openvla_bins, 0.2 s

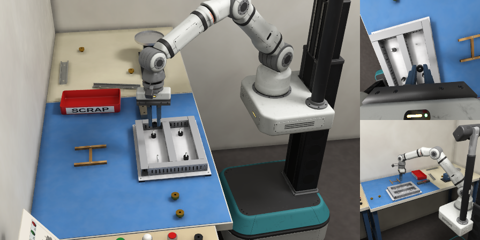R -86 7 1709, 1 89 46, -100 0 1, 17. Base. Camera 1959, 0 -82 -57

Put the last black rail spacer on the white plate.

134 166 115 127 131 132 0 128 128 128
